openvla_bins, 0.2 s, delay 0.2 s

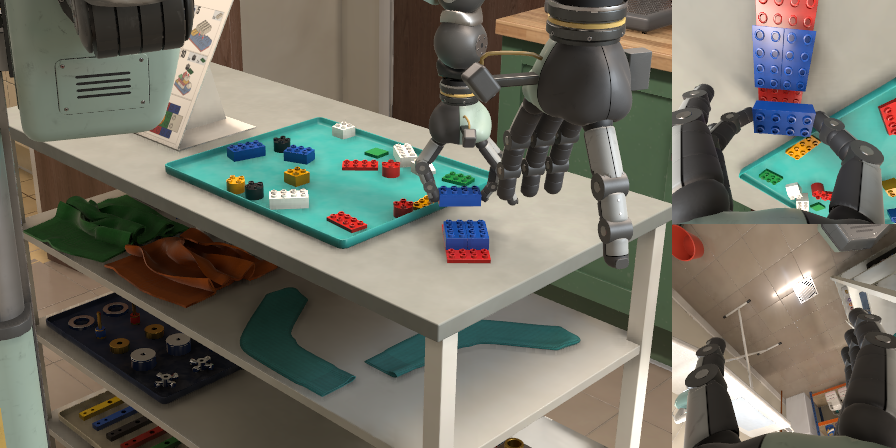R 193 -11 910, 1 92 40, -29 -38 88, 126, tips 0 -75 145, 23 74 147, 0 74 147, -23 74 147. L 189 -49 1687, 4 91 40, -100 3 4, 58, tips 0 38 145, 23 -78 145, 0 -37 146, -23 -78 145. Base. Camera 702, -1 -92 -40

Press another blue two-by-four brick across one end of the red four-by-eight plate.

128 128 128 128 128 128 255 128 128 128 128 128 128 128 128 128 128 128 128 128 129 128 128 128 128 87 128 128 128 128 128 128 128 128 128 128 128 128 128 128 128
